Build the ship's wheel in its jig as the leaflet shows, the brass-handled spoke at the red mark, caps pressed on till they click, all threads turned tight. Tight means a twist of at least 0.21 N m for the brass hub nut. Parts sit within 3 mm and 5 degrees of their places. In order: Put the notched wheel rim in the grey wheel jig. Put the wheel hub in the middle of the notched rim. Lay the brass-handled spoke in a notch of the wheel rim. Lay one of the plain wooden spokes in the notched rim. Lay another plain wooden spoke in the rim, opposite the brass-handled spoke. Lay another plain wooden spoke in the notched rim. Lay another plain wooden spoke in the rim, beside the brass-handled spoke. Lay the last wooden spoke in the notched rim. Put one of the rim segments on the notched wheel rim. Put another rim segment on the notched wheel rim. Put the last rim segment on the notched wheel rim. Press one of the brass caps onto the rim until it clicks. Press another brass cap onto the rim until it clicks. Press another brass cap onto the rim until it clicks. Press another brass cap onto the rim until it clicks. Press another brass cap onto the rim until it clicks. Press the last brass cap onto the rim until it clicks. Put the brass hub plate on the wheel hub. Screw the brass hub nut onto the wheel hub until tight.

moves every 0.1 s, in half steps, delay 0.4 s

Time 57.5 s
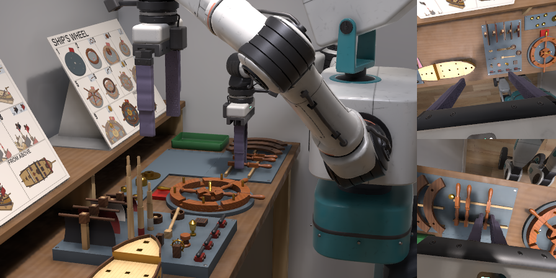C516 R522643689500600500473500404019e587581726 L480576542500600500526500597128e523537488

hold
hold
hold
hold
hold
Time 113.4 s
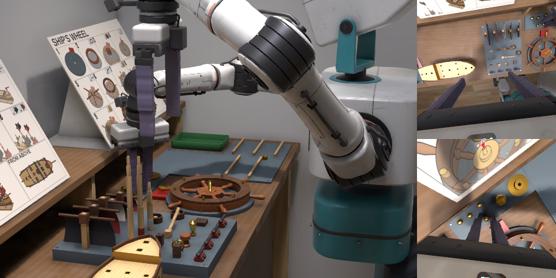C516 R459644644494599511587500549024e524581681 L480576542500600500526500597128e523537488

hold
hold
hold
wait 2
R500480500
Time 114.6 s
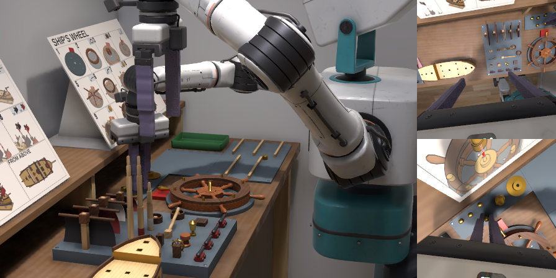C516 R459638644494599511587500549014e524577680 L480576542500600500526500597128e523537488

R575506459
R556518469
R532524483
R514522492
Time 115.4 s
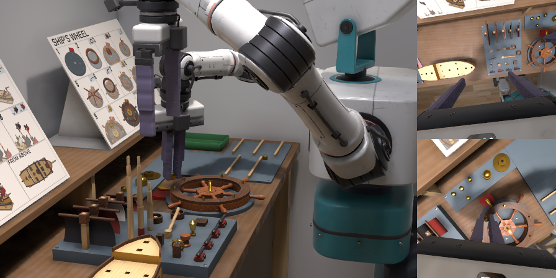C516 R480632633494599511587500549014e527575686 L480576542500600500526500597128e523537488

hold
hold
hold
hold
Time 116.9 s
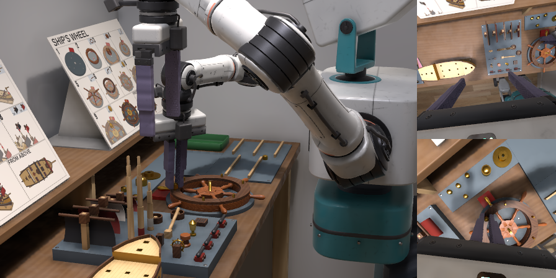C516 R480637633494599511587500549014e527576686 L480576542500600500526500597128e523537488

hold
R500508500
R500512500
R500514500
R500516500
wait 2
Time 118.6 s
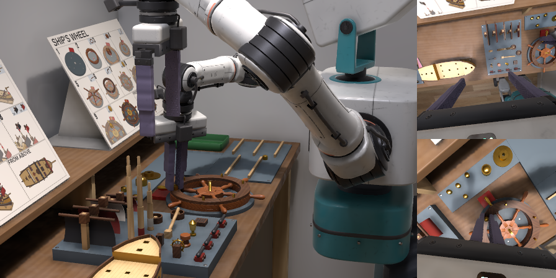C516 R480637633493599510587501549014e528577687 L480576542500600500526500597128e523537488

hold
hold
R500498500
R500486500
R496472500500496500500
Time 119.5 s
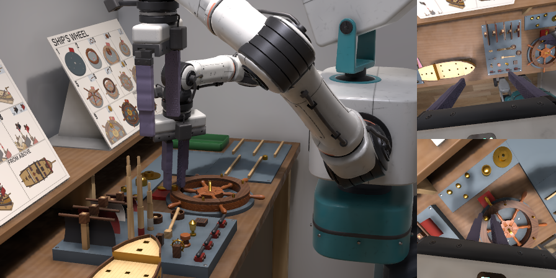C516 R480636633494599511587500549024e527577687 L480576542500600500526500597128e523537488

R425506507494424490500
R434514507497436494500
R456518505499460497500
R477522504500484500500
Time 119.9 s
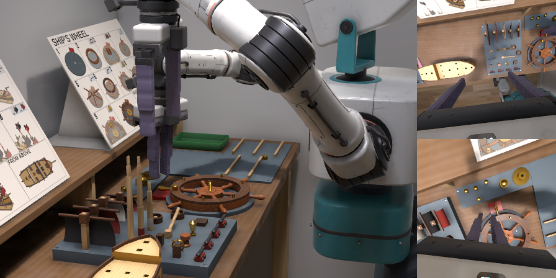C516 R467630634497600502556500583024e525575681 L480576542500600500526500597128e523537488

R490518501
R496512500
R498506499
R500504500
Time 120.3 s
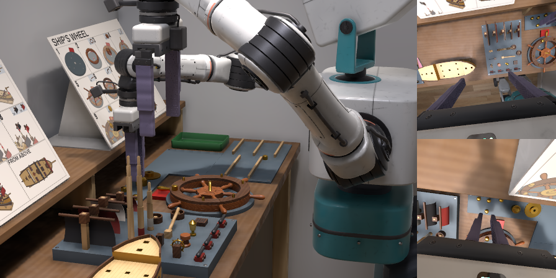C516 R458633635501600500527500596024e521577673 L480576542500600500526500597128e523537488

hold
hold
hold
R502510501
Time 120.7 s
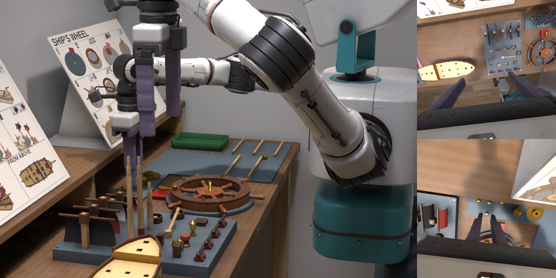C516 R457635635500600500527500596024e521578673 L480576542500600500526500597128e523537488

R503522504
R501530503
R500532500
R500530500
R500524500
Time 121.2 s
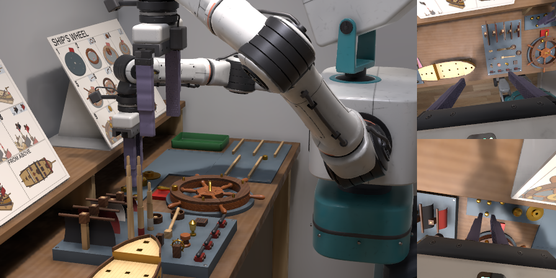C516 R457637635500600500527500596024e521579674 L480576542500600500526500597128e523537488

R502516501
R502508501
R500504500
hold
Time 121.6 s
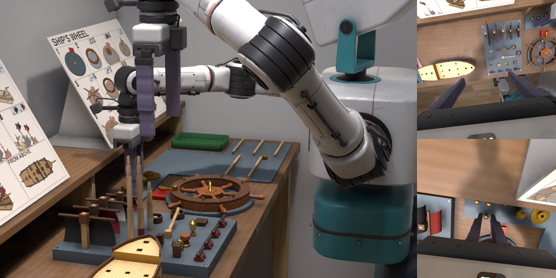C516 R457642635500600500527500596024e521582674 L480576542500600500526500597128e523537488

hold
R500500500500500500476
hold
hold
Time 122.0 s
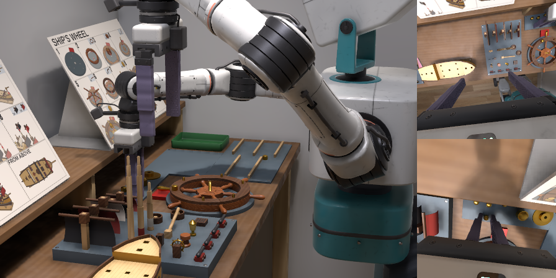C516 R458645635500600500527500596024e521583675 L480576542500600500526500597128e523537488

hold
hold
hold
hold
hold
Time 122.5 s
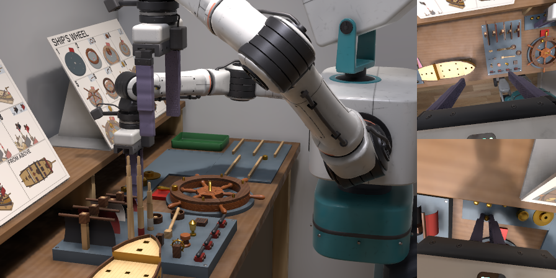C516 R458645635500600500527500596014e521583675 L480576542500600500526500597128e523537488

R500484500
R500466500
R505448503
R516440509
R538444518
R558460527
R576478537
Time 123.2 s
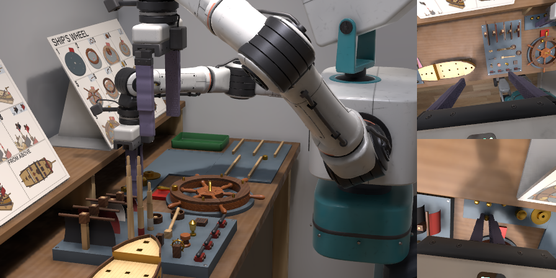C516 R458640635500600500527500596014e521580675 L480576542500600500526500597128e523537488

R587492541
R583504541e549500573
R569512533
R548518521
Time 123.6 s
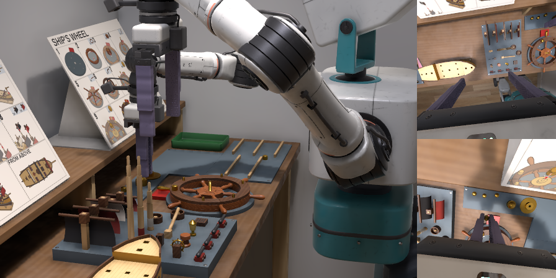C516 R465630639499600500527500596014e525576683 L480576542500600500526500597128e523537488

R527522513
R511520506
R502514501
R500508500
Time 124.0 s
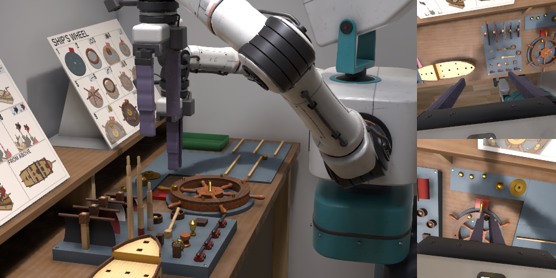C516 R482630647499600500527500596014e536577698 L480576542500600500526500597128e523537488

R500504500
hold
hold
hold
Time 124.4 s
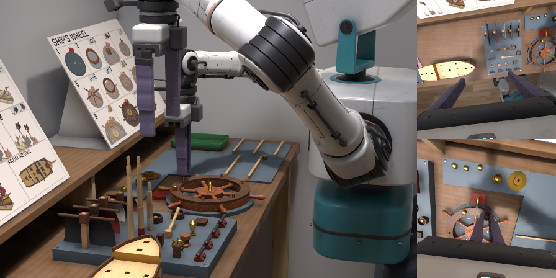C516 R485634649500600500527500596014e538579701 L480576542500600500526500597128e523537488

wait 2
R500504500
R500508500
R500510500
R500508500
R500508500
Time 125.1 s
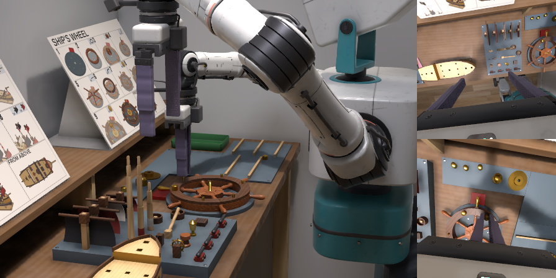C516 R485635649500600500527500596014e538579701 L480576542500600500526500597128e523537488

R500508500
R500508500
R501508498
R500506500
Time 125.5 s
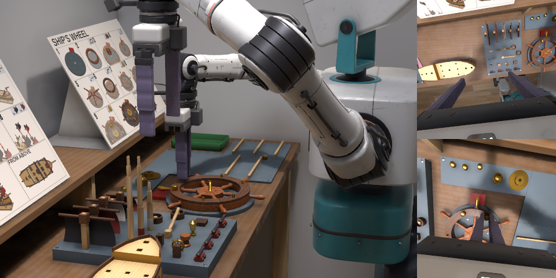C516 R485637649500600500527500596014e538580701 L480576542500600500526500597128e523537488

R500504500
hold
hold
R500508500
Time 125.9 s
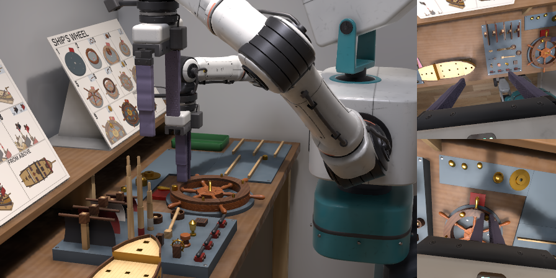C516 R485638649500600500527500596014e538581702 L480576542500600500526500597128e523537488

R500512500
R500514500
R500516500
R500516500
hold
hold
R500506500
R500498500
R500496500
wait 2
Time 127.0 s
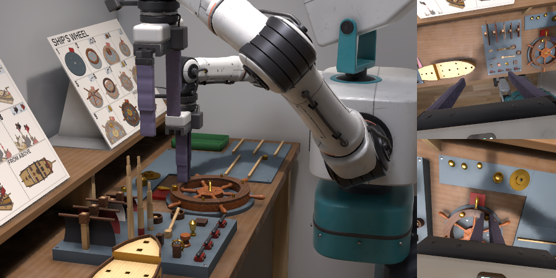C516 R486638649499600500527500596014e538581702 L480576542500600500526500597128e523537488

R500496500
hold
hold
hold
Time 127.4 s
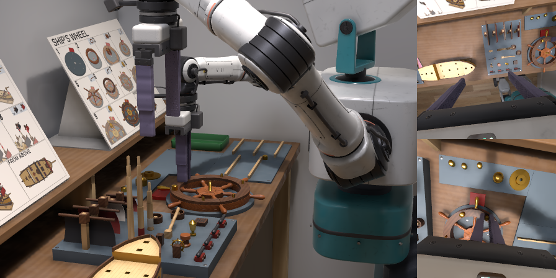C516 R486638649500600500527500596014e538581702 L480576542500600500526500597128e523537488

R500502500
R500504500500500500510
R500504500
hold
hold
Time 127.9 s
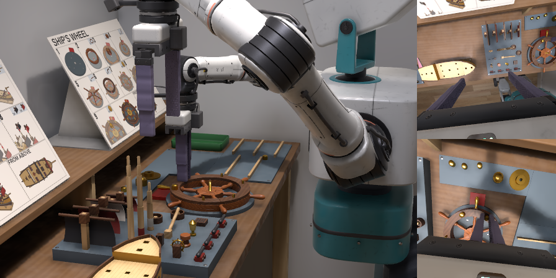C516 R486638649500600500527500596014e538581702 L480576542500600500526500597128e523537488

hold
hold
R500498500
R500486500
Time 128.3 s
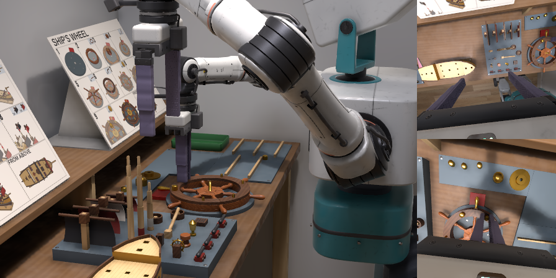C516 R486638649500600500528500596024e538581702 L480576542500600500526500597128e523537488

R495472497
R474464493501500503500
R450466486502500508500
R425476479504500514500
R404488475506500519500
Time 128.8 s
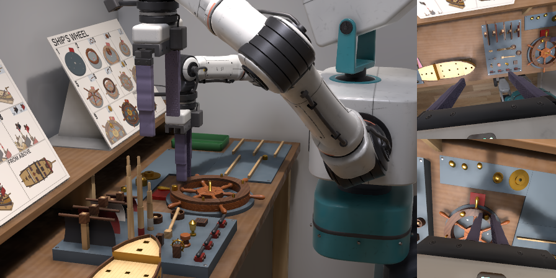C516 R485636649500600500528500596024e538580702 L480576542500600500526500597128e523537488

R395496472506500522500
R396500473506500522500
R411506476506500519500
R426512480503500515500
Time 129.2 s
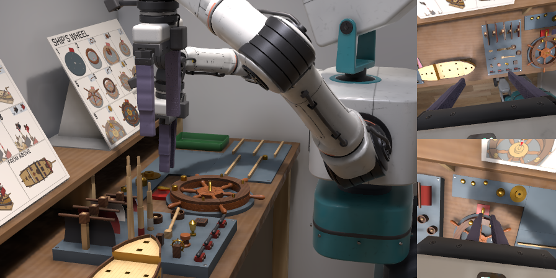C516 R473630645493600502527500596024e533577695 L480576542500600500526500597128e523537488

R450518486
R472520494
R488518498501500503500
R498512499
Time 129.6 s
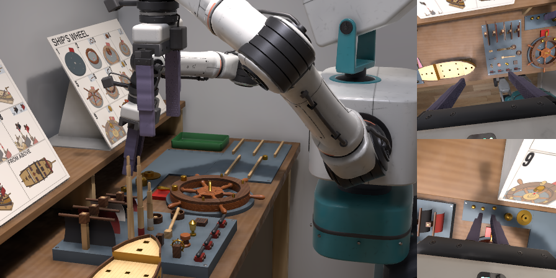C516 R452630640480598506528499596024e525576682 L480576542500600500526500597128e523537488

R500506500
R499504502
R500502500
hold
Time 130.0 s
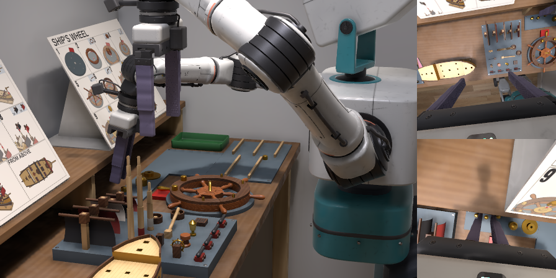C516 R447634638477597507527500596024e523578677 L480576542500600500526500597128e523537488

hold
hold
R500510500
R502520501499498502500
R502528501
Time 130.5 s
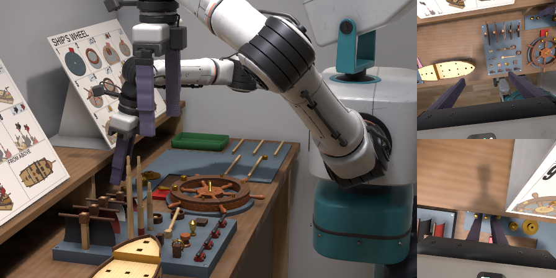C516 R447635638477597507528500596024e523578677 L480576542500600500526500597128e523537488

R502530501
R500528500
R499522502
R499516502
R500510500
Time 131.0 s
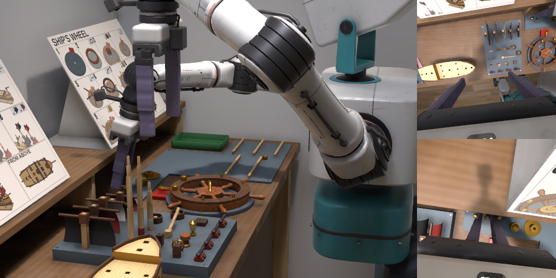C516 R447639638476597506527500596024e523581679 L480576542500600500526500597128e523537488

hold
hold
R500500500500500500476
hold
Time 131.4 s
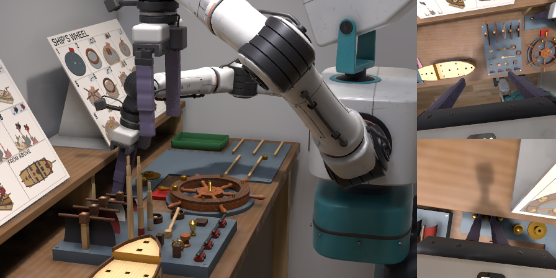C516 R447644638476597506527500596024e523583679 L480576542500600500526500597128e523537488

hold
hold
hold
hold
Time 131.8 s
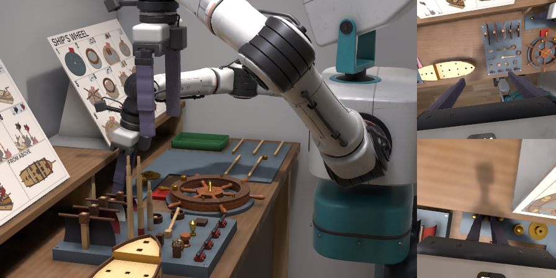C516 R447644638476597506527500596014e523583679 L480576542500600500526500597128e523537488

R500482500
R503460499
R515440493
R533432486
R562446470
R589468458
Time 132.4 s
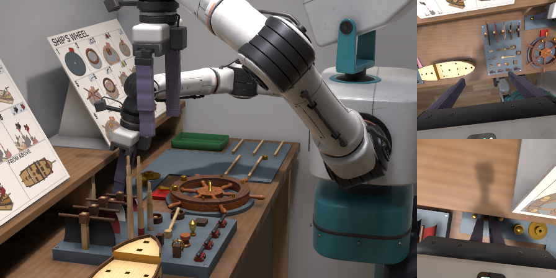C516 R447641638476597506527500596014e523581679 L480576542500600500526500597128e523537488

R601484453
R608496449
R608502448
R607502451500502496500
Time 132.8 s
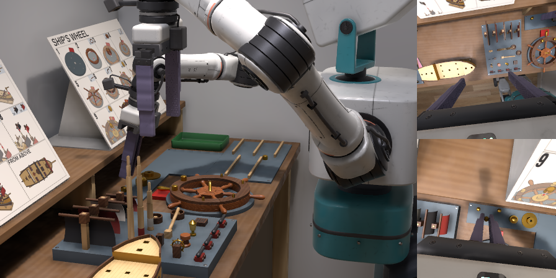C516 R457629633476597506527500596014e526575683 L480576542500600500526500597128e523537488

R596506454
R580514462
R556520473
R534522484
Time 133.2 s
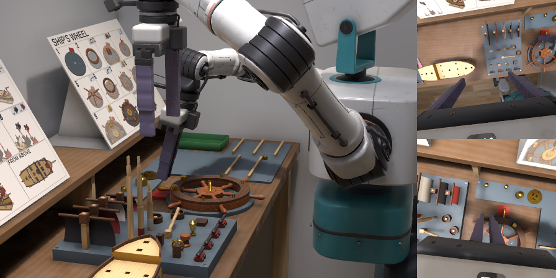C516 R480628623475597506527500596014e528573686 L480576542500600500526500597128e523537488

R514520492
R504514497
R500508500
R500504500
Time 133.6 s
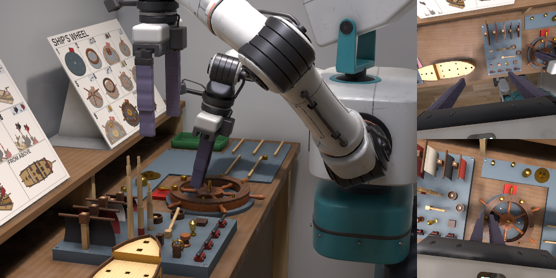C516 R495631616477597507527500596014e527573684 L480576542500600500526500597128e523537488

hold
hold
hold
hold
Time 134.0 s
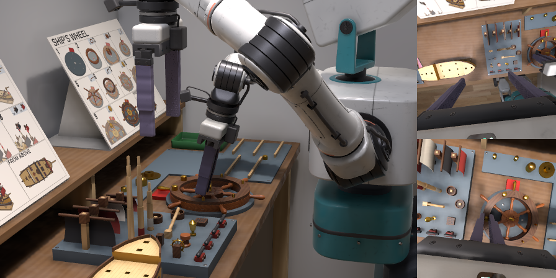C516 R496634615477597507527500596014e526575684 L480576542500600500526500597128e523537488

hold
R500504500
R500506500
R500508500
R500508500501500503500
R500508500
R500508500500500500500
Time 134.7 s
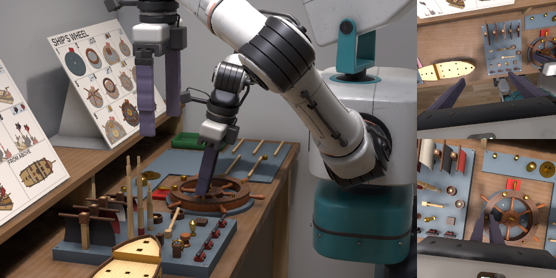C516 R496634615477597507527500596014e526575684 L480576542500600500526500597128e523537488

R500508500
R500506500
R500504500
R500504500
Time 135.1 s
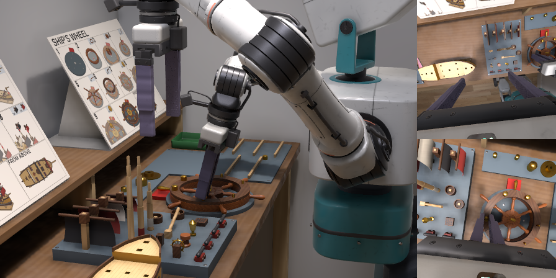C516 R496636615476597507527500596014e526576684 L480576542500600500526500597128e523537488

hold
hold
R500508500
R500512500
R500514500
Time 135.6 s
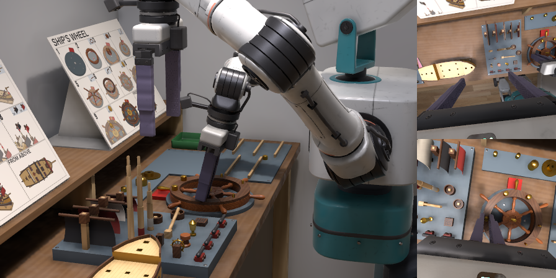C516 R496637615476597507527500596014e526576684 L480576542500600500526500597128e523537488

R500516500
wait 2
R500506500
R500498500e502490501
R500496500
hold
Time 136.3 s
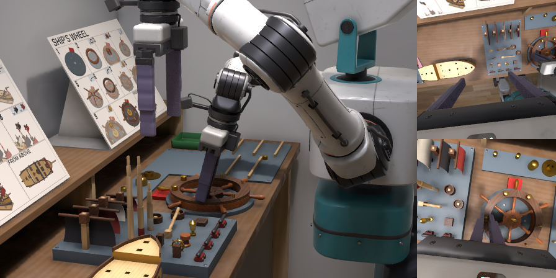C516 R496637615476597507528500596014e526576684 L480576542500600500526500597128e523537488

hold
hold
hold
R500500500
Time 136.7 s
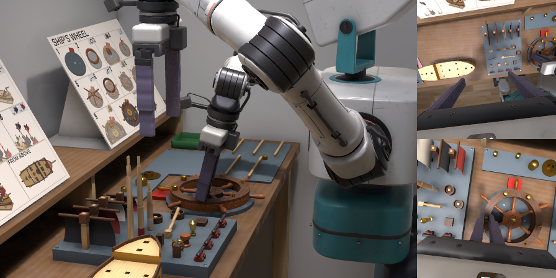C516 R496637615476597506527500596014e526575684 L480576542500600500526500597128e523537488

R500504500500500500510
hold
hold
hold
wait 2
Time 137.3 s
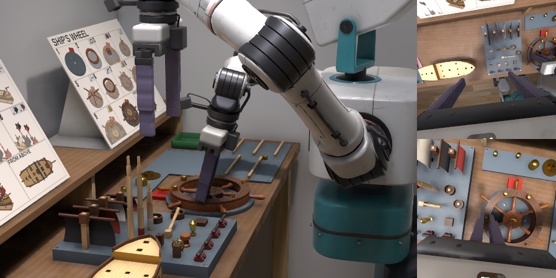C516 R496637615476597506527500596014e526575684 L480576542500600500526500597128e523537488

R500498500
R499484502
R493468505
R471464520
R444470540
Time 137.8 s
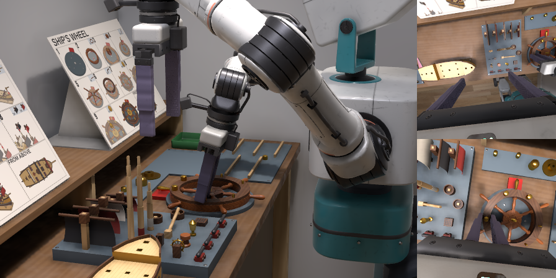C516 R496637615476597506527500596024e526575684 L480576542500600500526500597128e523537488

R422482555
R409492562
R404498566
R402500567
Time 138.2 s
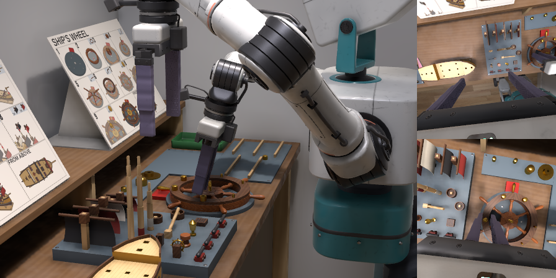C516 R492631618476597506527500596024e528573687 L480576542500600500526500597128e523537488

R402502567
R407504565
R416508557
R430512548
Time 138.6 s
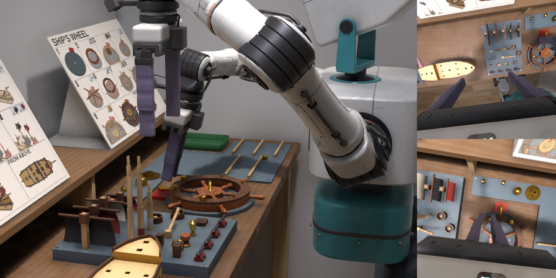C516 R472629632477597506527500596024e529575689 L480576542500600500526500597128e523537488

R452518533
R473520517
R487518507
R496512500
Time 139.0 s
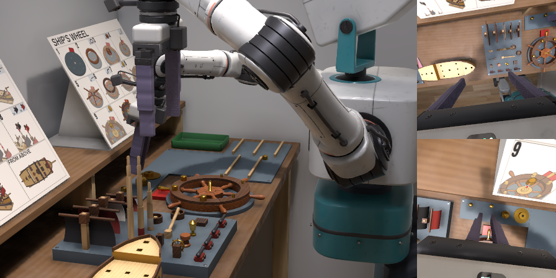C516 R455630644478597506527500596024e528576687 L480576542500600500526500597128e523537488

R498506499
hold
R500502500
hold
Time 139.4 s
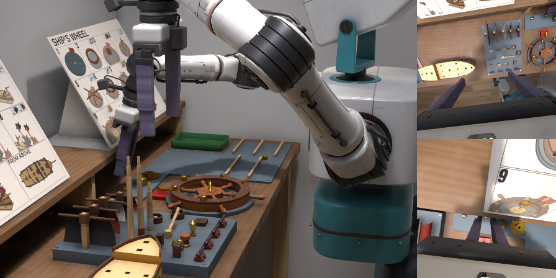C516 R448634649477597506527500596024e526578685 L480576542500600500526500597128e523537488

hold
hold
R502510501
R504520502
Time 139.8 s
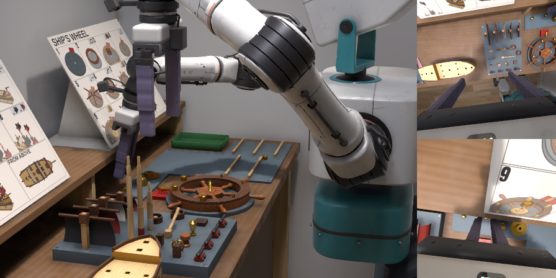C516 R448635649477597506527500596024e526579685 L480576542500600500526500597128e523537488

R502528501
R500530500
R500526500
R500522500
R500516500
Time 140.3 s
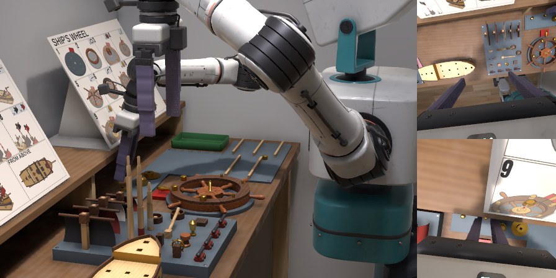C516 R448637649477597507527500596024e526580686 L480576542500600500526500597128e523537488

R500510500
hold
hold
R500500500501498498476
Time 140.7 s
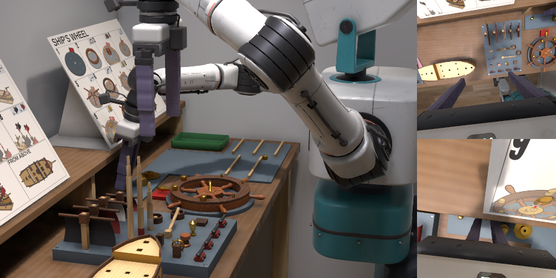C516 R448643649477597507527500596024e526583686 L480576542500600500526500597128e523537488

hold
R501498498500500500500
hold
hold
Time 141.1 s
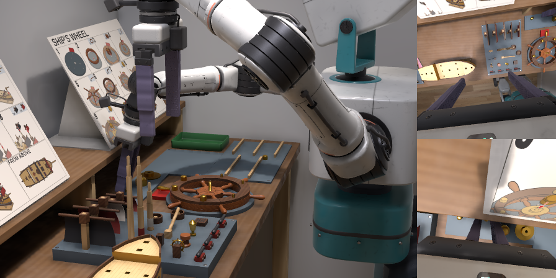C516 R448644649477597506527500596024e526583686 L480576542500600500526500597128e523537488

hold
hold
hold
R500480500
